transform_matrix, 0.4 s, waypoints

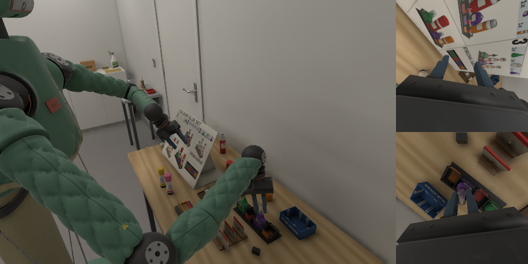R 825 -254 80, 5 -29 -96, -90 40 -17, 20. L 581 168 181, 50 -7 -86, 77 -41 48, 60. Base. Camera 500 -892 756, 15 89 -44, 98 -20 -7
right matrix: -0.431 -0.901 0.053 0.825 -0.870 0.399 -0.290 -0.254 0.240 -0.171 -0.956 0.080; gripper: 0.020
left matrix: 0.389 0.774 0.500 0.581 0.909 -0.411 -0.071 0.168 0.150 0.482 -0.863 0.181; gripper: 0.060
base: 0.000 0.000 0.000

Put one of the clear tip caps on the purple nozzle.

right matrix: -0.424 -0.906 0.012 0.826 -0.905 0.423 -0.055 -0.259 0.045 -0.034 -0.998 0.077; gripper: 0.010
left matrix: 0.389 0.774 0.500 0.581 0.909 -0.410 -0.072 0.168 0.150 0.483 -0.863 0.181
